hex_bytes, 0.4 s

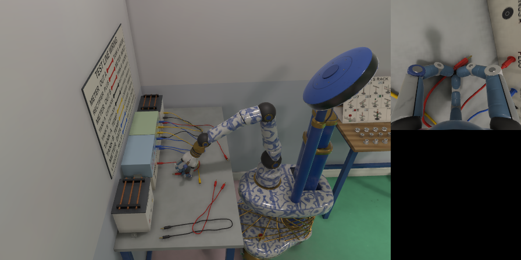R -113 1124 1032, -52 85 -7, -53 -25 81, 7, tips 0 -14 132, 9 5 131, -9 6 131. Base. Camera 1134, -2 63 78, 100 3 0

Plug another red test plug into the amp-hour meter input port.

840824789800800800D5E8007F77FE8008008007E780B805800800800
